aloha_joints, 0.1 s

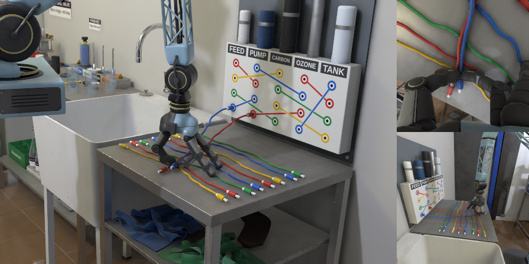R joints -8 46 -5 129 42 7 1, 527 31 858, -1 2 -100, 78 -62 -2, 1, tips 0 -17 154, 30 123 158, 0 7 157, -30 116 164. Torso joints 633. Base. Camera -33 -1335 1436, 40 87 -30, 91 -40 5
[-0.135, 0.801, -0.088, 2.258, 0.742, 0.121, 0.009, 0.00, 0.000, -0.017, 0.154, 0.030, 0.123, 0.158, 0.000, 0.007, 0.157, -0.030, 0.116, 0.164, 0.633, 0.000, 0.000, 0.000]

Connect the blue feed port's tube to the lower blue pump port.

[-0.144, 0.803, -0.101, 2.251, 0.738, 0.142, 0.014, 0.00, 0.000, 0.001, 0.145, 0.030, 0.116, 0.163, 0.000, -0.021, 0.136, -0.030, 0.110, 0.169, 0.632, 0.000, 0.000, 0.000]
